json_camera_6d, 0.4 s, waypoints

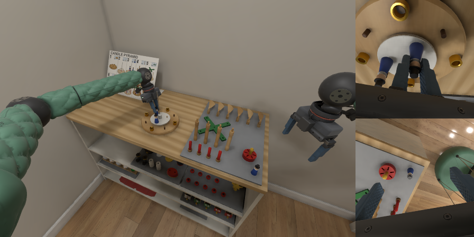R 412 85 542, -3 76 65, 19 64 -75, 110. L -128 -52 955, 27 85 44, 63 -51 59, 17. Base. Head 11 40. Camera 645, 0 -76 -65
{"right": {"position": [0.412, 0.085, 0.542], "rotation": [0.982, -0.099, 0.161, 0.187, 0.640, -0.745], "gripper": 0.110}, "left": {"position": [-0.128, -0.052, 0.955], "rotation": [-0.730, -0.119, 0.673, 0.628, -0.507, 0.590], "gripper": 0.017}, "base": [0.000, 0.000, 0.000], "head": [0.196, 0.696]}

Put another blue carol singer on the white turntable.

{"right": {"position": [0.405, 0.085, 0.541], "rotation": [0.970, -0.144, 0.194, 0.241, 0.629, -0.739], "gripper": 0.110}, "left": {"position": [-0.128, -0.052, 0.956], "rotation": [-0.730, -0.120, 0.673, 0.628, -0.507, 0.591], "gripper": 0.000}, "base": [0.000, 0.000, 0.000], "head": [0.195, 0.695]}
